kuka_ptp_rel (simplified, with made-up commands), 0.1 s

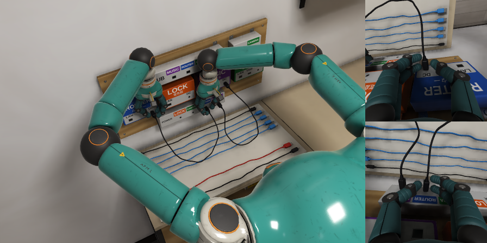R joints 115 34 -83 70 97 -85 -37, 577 -14 163, 10 0 -100, -14 99 -2, 16, tips 0 -17 145, 12 16 146, -12 16 146. L joints 115 61 -78 81 100 -92 -54, 579 201 246, 9 1 -100, 17 98 3, 17, tips 0 17 145, 12 -17 146, -12 -17 146. Torso joints 441. Base. Camera -198 363 980, 66 -23 -71, -42 -90 -11

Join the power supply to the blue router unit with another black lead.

R: PTP_REL {A1 0.92, A2 2.17, A3 -0.29, A4 4.58, A5 1.05, A6 0.27, A7 3.33}
R: GRIP(18.8)
R: SET_thumb({thumb_x 0.0, thumb_y 1.1, thumb_z -0.5})
L: PTP_REL {A1 0.42, A2 2.39, A3 0.09, A4 4.04, A5 1.16, A6 0.03, A7 2.63}
L: GRIP(19.0)
